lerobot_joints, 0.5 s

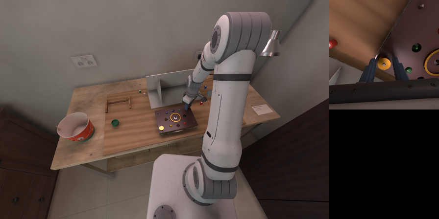R joints -5 31 120 0 29 131, 509 36 889, 0 0 -100, -80 59 0, 35. Torso joints 521. Base. Head 5 54. Camera -3 156 1543, 59 5 -81, 8 -100 0
{"j1.pos": -4.5, "j2.pos": 30.6, "j3.pos": 120.1, "j4.pos": 0.0, "j5.pos": 29.4, "j6.pos": 131.0, "grip.pos": 32, "t1.pos": 521.1, "forward.pos": 0.0, "left.pos": 0.0, "turn_left.pos": 0.0, "pan.pos": 4.8, "tilt.pos": 54.0}

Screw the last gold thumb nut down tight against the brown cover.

{"j1.pos": -4.5, "j2.pos": 30.7, "j3.pos": 120.0, "j4.pos": -0.1, "j5.pos": 29.3, "j6.pos": 71.4, "grip.pos": 32, "t1.pos": 521.1, "forward.pos": -0.2, "left.pos": 0.0, "turn_left.pos": 0.0, "pan.pos": 4.7, "tilt.pos": 54.0}
